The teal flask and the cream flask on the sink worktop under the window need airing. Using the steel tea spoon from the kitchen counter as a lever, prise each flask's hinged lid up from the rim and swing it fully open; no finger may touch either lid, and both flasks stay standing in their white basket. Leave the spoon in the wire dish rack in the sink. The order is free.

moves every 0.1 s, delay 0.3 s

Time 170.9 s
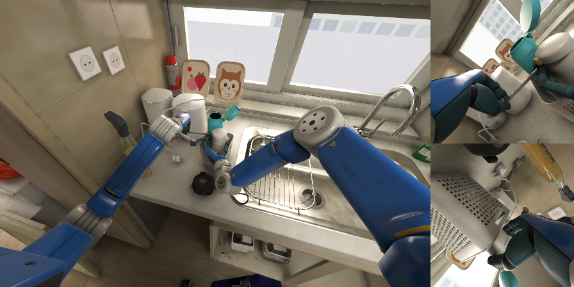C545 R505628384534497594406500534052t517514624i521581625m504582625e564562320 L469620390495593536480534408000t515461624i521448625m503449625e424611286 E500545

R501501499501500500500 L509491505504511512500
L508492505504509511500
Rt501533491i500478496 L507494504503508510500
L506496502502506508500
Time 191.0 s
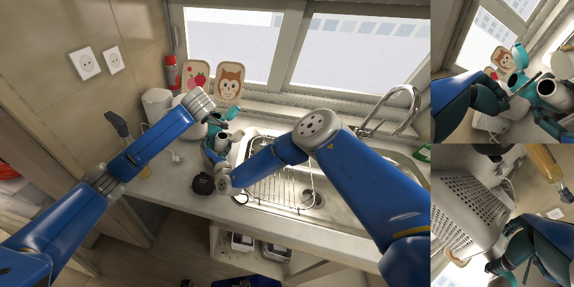C545 R505628384534493594406500534076t515501625i521592626m504593626e564563319 L489601385481594527478523405000t514461624i522449625m504447626e433594305 E500545

R501501499499500501500
R502501499498500501500
R502502499 Lt503480492i498511495m500509495
R503502499498500500500e488499501
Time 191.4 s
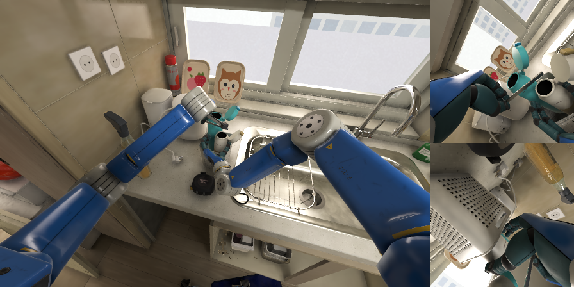C545 R504628384534494594406500534076t515502625i521592626m504593626e563563319 L489601385481594527478523405000t513461624i522449625m504447626e433594305 E500545

hold
R502500498499499501500t501500500
R502501498
hold
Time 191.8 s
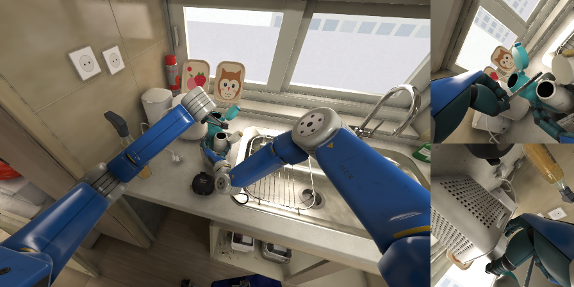C545 R504629384534497594406500534076t514502624i521592626m504593626e563563319 L489601385481594527478523405000t514461624i522449625m503448626e433593305 E500545

hold
hold
Re495508499
Re510521495
R501501499e519530491
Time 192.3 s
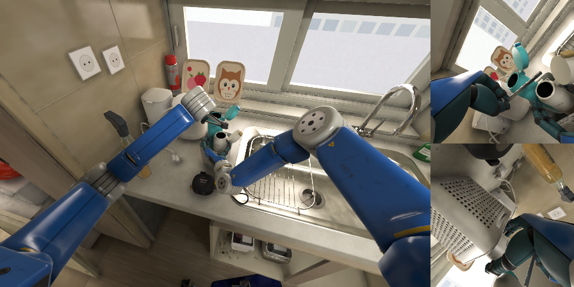C545 R505629384534498594406500534076t514502624i521592626m504593626e564562320 L489601385481594527478523405000t514461624i522449625m503448625e433593305 E500545

R503500499e518533489
Re516534487
Re513536485
Re509537483
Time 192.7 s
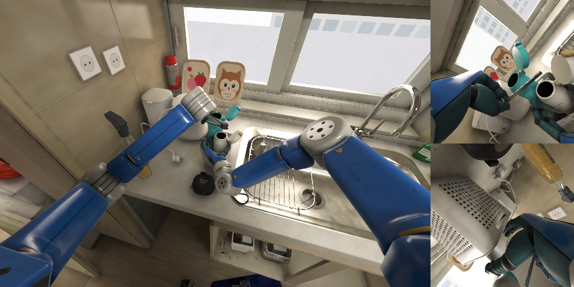C545 R505630384534498594406500534076t514502624i521592626m504593626e571569317 L489602385481594527478523405000t514461624i522449625m503448625e434594305 E500545

Re505538481
Re502537480
Re498537478
Re494537477
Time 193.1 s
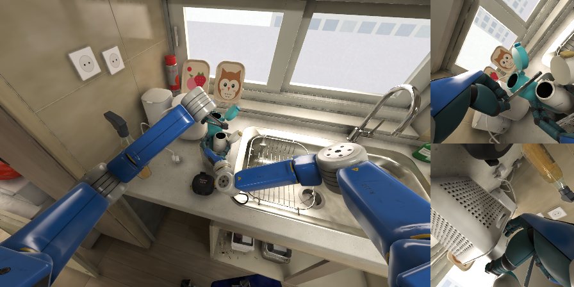C545 R504629384534498594406500534076t514502624i521592626m504593626e581583310 L489601385481594527478523405000t514461624i522449625m503448625e433594305 E500545

Re490536476
Re486536474
R501500499e482533474 Lt504480492
Re479532474
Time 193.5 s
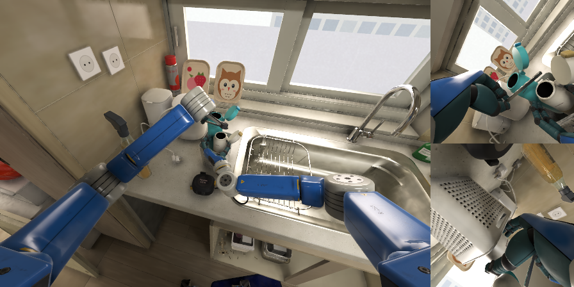C545 R504629384534498594406500534076t514502624i521592626m504593626e585598300 L489601386481594527478523405000t514461624i522449625m503448625e433594305 E500545

R500500497e477528476 L501500499
R500500494e481518485 L501495498
R498500489 L501489497
R496501484 L501484496
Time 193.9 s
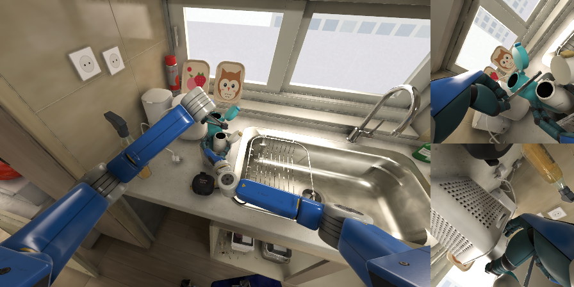C545 R504629384534498594406500534076t514502624i521592626m504593626e583612287 L489602386481594527478523405000t514461624i522448625m503448625e433594305 E500545

R494501480 L501480494
R494500478 L501481491
R492498475 L501483489500499499500
R489495466 L500487486500497498500
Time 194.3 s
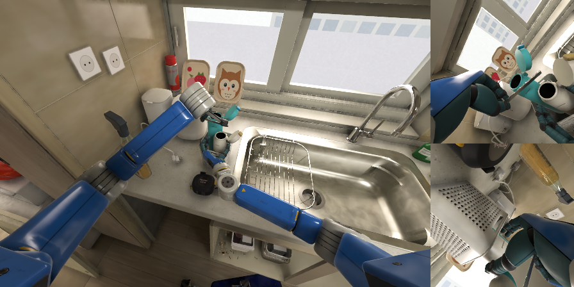C545 R503629380534498594406500534076t514502624i521592626m504593626e582617281 L489597385481594528478523405000t514461624i522448625m503448625e433592306 E500545

R490493458 L499491482500495496500
R503491460498497498500e507503490 L499495479500495495500
R520489467496493497500e527493495 L500497476500494495500
R539488476494490495500e547480499 L502498476500494495500
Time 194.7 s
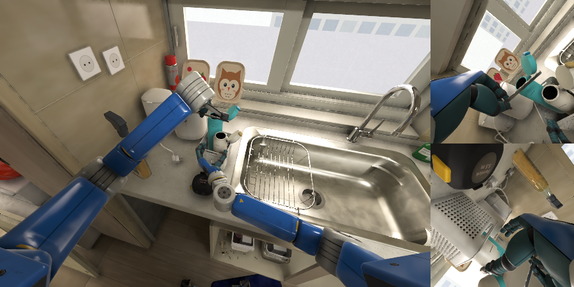C545 R499628369534498594406500534076t514502624i521592626m504593626e581620275 L488590381482595527480524405000t514461624i522448625m503448625e433590307 E500545

R551488482493488494500e558467501 L503499476500494495500
R557487485492487494500 L502499476500494495500
R557486485492487494500 L501499476500494495500
R555486485492487494500 L500498476500494495500
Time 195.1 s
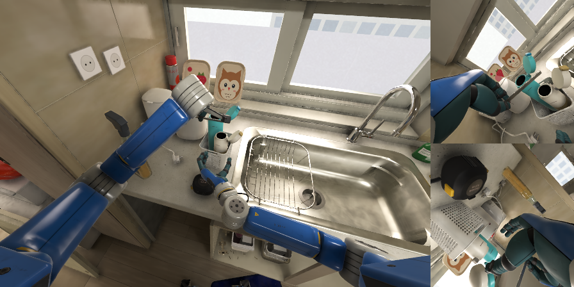C545 R505623355525502597403506525076t514502624i521592626m504593626e597617271 L488588372488596526490525404000t514461624i522448625m503448625e434594305 E500545

R554486485492487494500 L499498476499494495500
R554486485492487494500 L498499478500495495500
R555486485492487494500 L498499482500496496500
R557487484491488494500 L500500487500497497500
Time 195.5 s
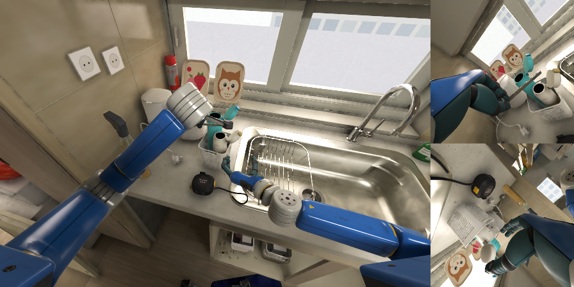C545 R526618349506512599402517504076t514502624i521592626m504593626e624593266 L487587361493596526500526403000t514461624i522448625m503448625e432598302 E500545

R559487483491488494500 L501500492
R560487483491487494500
R557487482492487494500
R551487483493488495500
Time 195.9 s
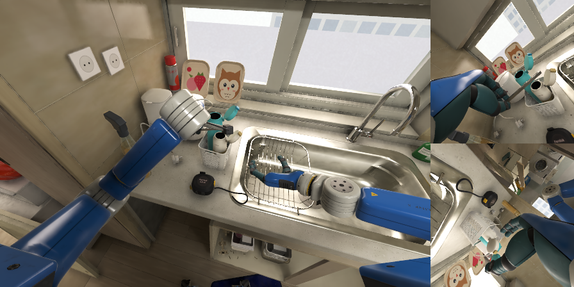C545 R547612342489525596405526482076t514502624i521592626m504593626e639561254 L487586354498597526508526404000t514461624i522448625m503448625e433601300 E500545

R542489487494490496500
R531492491496493497500
R519495494498496498500
R510498495
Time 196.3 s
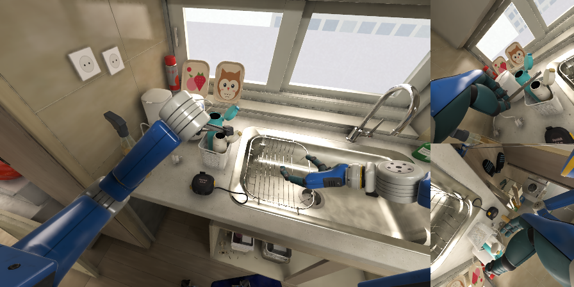C545 R568607336474538589413530462076t514502624i521592626m504593626e639537243 L487586354498597526508526404000t514461624i522448625m503448625e433601300 E500545

L502500498
R504500496500500500500
hold
R503500497
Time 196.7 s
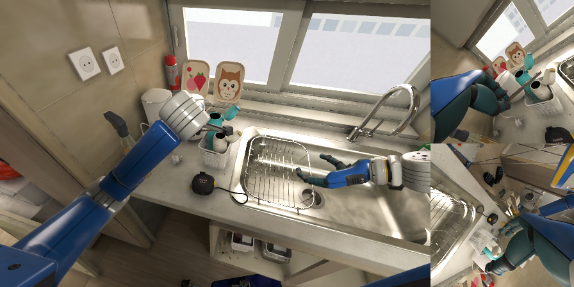C545 R576604334469543585417531454076t514502624i521592626m504593626e636527243 L486587354498597526508526404000t514461624i522448625m503448625e433601300 E500545

hold
hold
B500499500
B498494500
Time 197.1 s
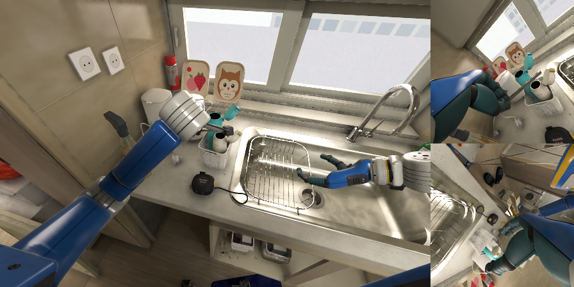C545 R577604334469543585417531454076t514502624i521592626m504593626e636527243 L487586353498597526508526404000t514461624i522448625m503448625e433601300 E500545

B496484500
Li498512495m502509495 B493473500
B490463500
B487454500
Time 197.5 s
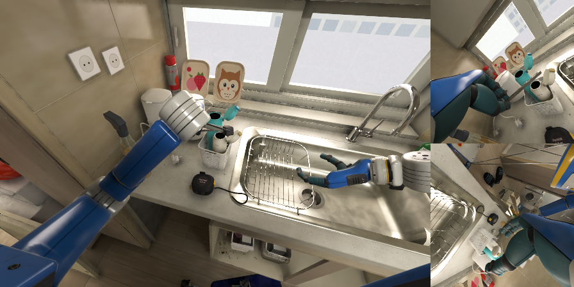C545 R577604334469543585417531454076t514502624i521592626m504593626e637527243 L487587353498597526508526404000t514461624i522448625m503448625e434601300 E500545

Lm500507496 B486446500
B484441501
B483438501
B483436500
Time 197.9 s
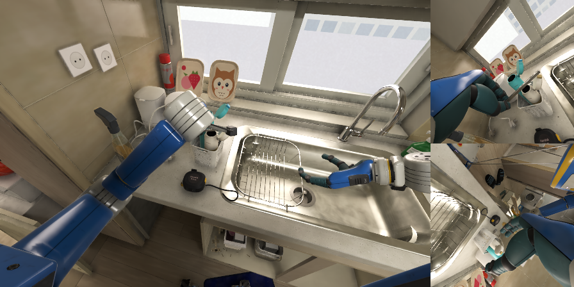C545 R580604334469543585417532454076t514502624i521592626m504593626e644527241 L489587353498597526509526404000t515461624i520448625m505448625e442600299 E500545

B483437500
B483437500
B484442500
R490497499 B486448500
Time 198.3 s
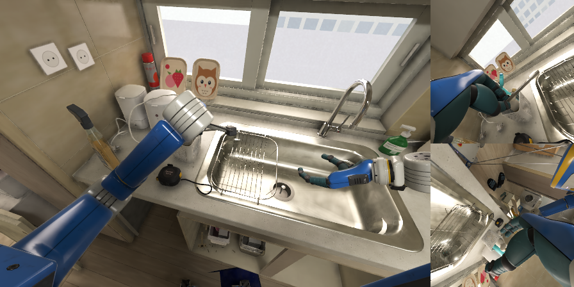C545 R577605334469542585417531454076t514502624i521592626m504593626e635527243 L487586353497597526508526404000t515461624i520448625m505448625e432600301 E500545

R490498502 B488455500
B490464500
R495500500 B493472500
B496482501
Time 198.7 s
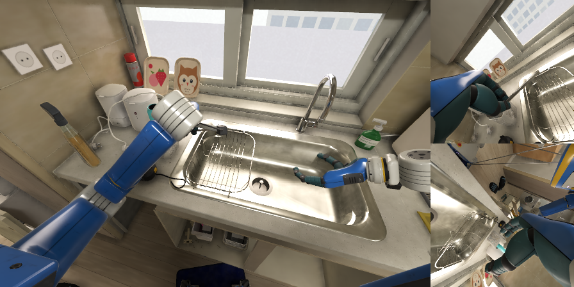C545 R572605334469542585417531454076t514502624i521592626m504593626e630527244 L482586354497597526508526404000t515461624i520448625m505448625e424601299 E500545

hold
Rt501500500 L482500496500499498500
hold
L489502499
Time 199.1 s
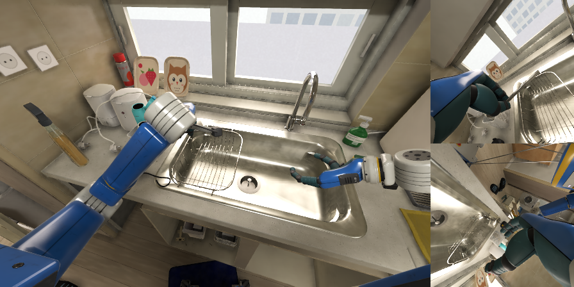C545 R567606333468542585416530454076t514502624i521592626m504593626e623528241 L478587352496597526508526404000t515461624i520448625m505448625e415603295 E500545

hold
hold
hold
R509500494
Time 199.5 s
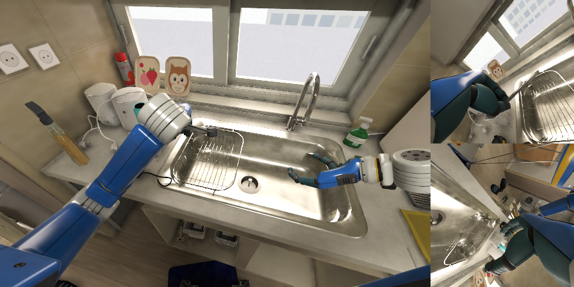C545 R567604332469543585417532454076t515502625i521592626m504593626e627527241 L476587352498597526509526404000t515461624i520448625m505448625e418603295 E500545

hold
R498497493
R497498496 L494501499
L494503500
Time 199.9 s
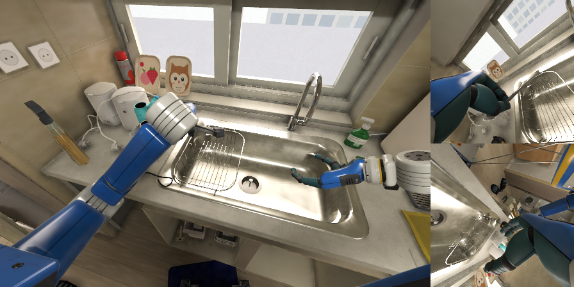C545 R570605332469543585417531454076t515502625i521592626m504593626e628527240 L480587351497597525509526404000t515461624i520448625m505448625e422602295 E500545

Re501507500 L496506500e509501506
R499498497e498505500 L498510499e509505507
Re496504500 L500513498e509509507
Re495504499 L501516498e509512507
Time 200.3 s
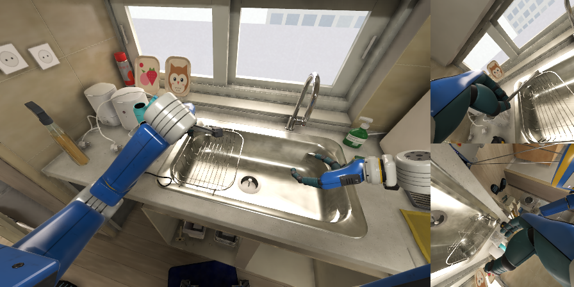C545 R569605333469543585417531454076t515502625i521592626m504593626e627526241 L479587351498597526509526404000t515461624i520448625m505448625e420603295 E500545

R500500496e495507500 L500518498t503480491i500512495m500506497e508514506
Re495509499 L499518498e508515506
R499499497e496509499 L498517498e508514505
Re497510499 L498516499e508512505
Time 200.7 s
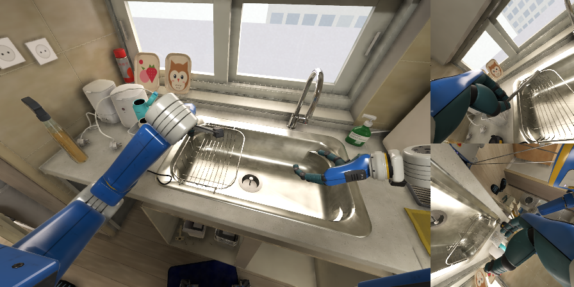C545 R570600332469543585417531454076t515502625i521592626m504593626e626519240 L480587351498597525509526404000t515461624i520448625m505448625e422603295 E500545

R498500497e499510501 L498513499e507508505
Re501510502 L498509499e507504505
hold
hold
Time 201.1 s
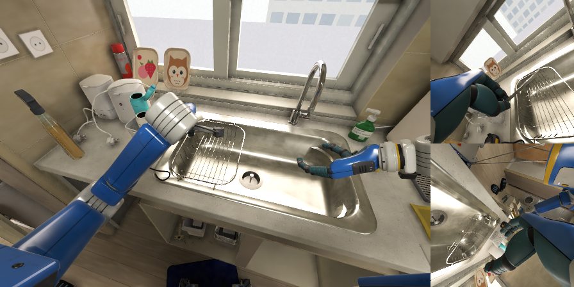C545 R570592333469543585417531454076t515502625i521592626m504593626e622512239 L480587351498597525509526404000t515460623i521448625m505448625e422603295 E500545

hold
hold
hold
L499509506500502501500
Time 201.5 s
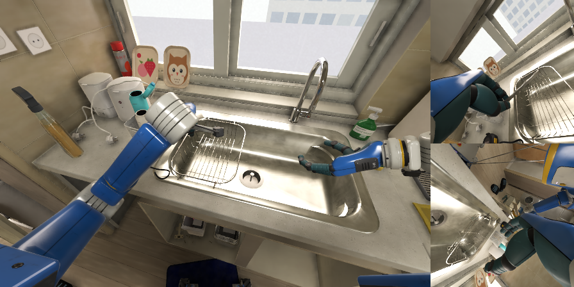C545 R570590333469543585417531454076t515502625i521592626m504593626e621511239 L480587351498597525509526404000t515460623i521448625m505448625e422602295 E500545

L501518514500504501500
L503528524499507502500
L503535531499509503500
L504540534500510503500
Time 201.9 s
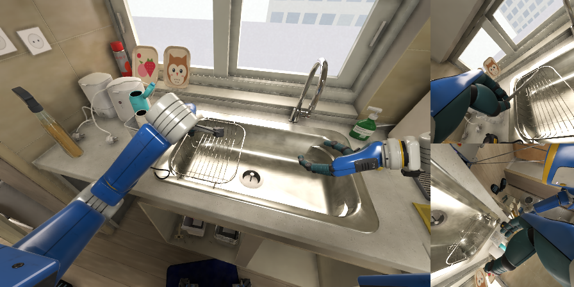C545 R570590333469543585417531454076t515502625i521592626m504593626e621511239 L480588352497597525508526404000t515460623i521448625m505448625e421603295 E500545

L505540534500510502500
L505539534499510502500
L505539534499510503500
L505539533500511503500
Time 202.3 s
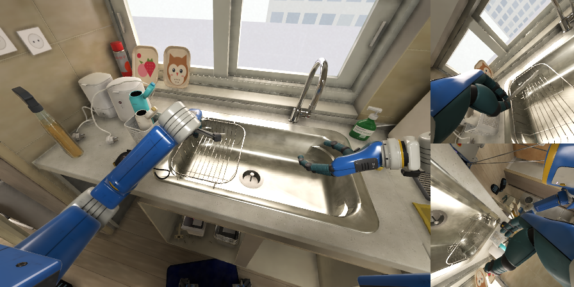C545 R570590333469543585417531454076t515502625i521592626m504593626e621511239 L482602365496597524495524403000t515460623i521448625m505448625e418605292 E500545

L505540532500510502500
L504541529500510502500
L504543525500509502500
L502546520
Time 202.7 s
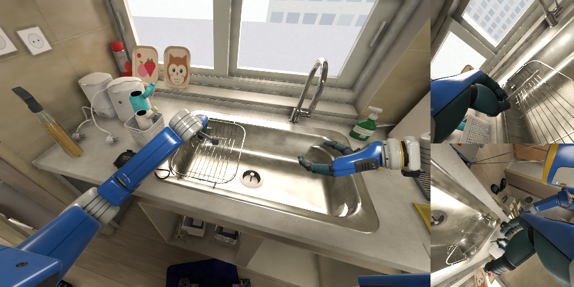C545 R570590333469543585417531454076t515502625i521592626m504593626e621511239 L484616378495597523482522404000t515460623i521448625m505448625e419605292 E500545

L502548515e522500507
L501551510501501500500
L501550506
L500547504
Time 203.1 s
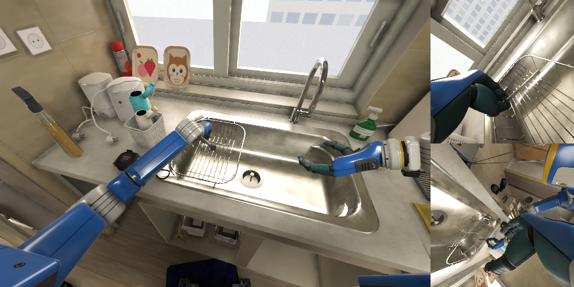C545 R570590333469543585417531454076t515502625i521592626m504593626e621511238 L486636391495597523469520407000t515460623i521447625m505448625e423605294 E500545

L500540503
L499528501
L499517500
L499508499t502481492i499513494
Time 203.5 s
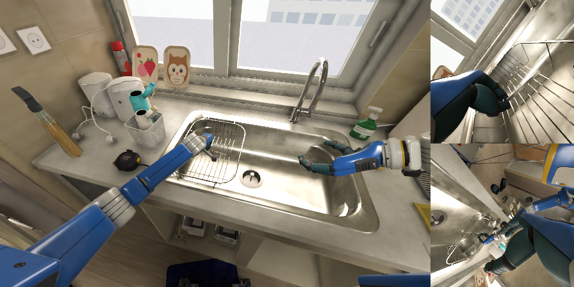C545 R570590332469543585417531454076t515502625i521592626m504593626e621511238 L487657395495597523468520407000t515460623i521447625m505448625e430607293 E500545

hold
hold
hold
hold
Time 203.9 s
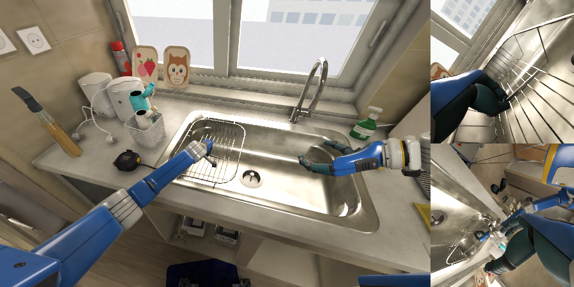C545 R570590332469543585417531454076t515502625i521592626m504593626e621511238 L487666396495597523468520407000t515460623i520448625m505448625e433608293 E500545

L498500498
L497499498
L497499498
hold
hold
